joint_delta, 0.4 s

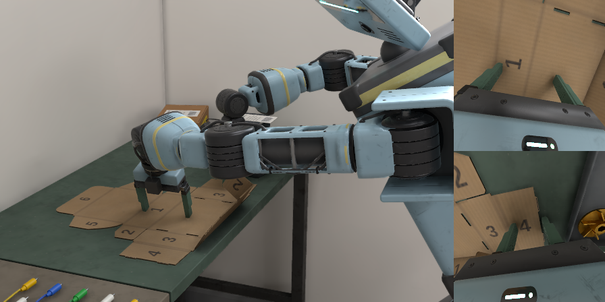R joints 119 40 -101 83 93 -75 44, 585 -244 15, 0 7 -100, -3 -100 -7, 50. L joints 113 2 -92 41 101 -72 -56, 658 5 17, -1 -30 -95, -100 2 0, 105. Torso joints 336. Base. Camera -56 1475 680, 34 -89 -30, -94 -35 -1

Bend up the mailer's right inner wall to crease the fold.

R510488491499512504506499 L491495498492500504490501 B500500500
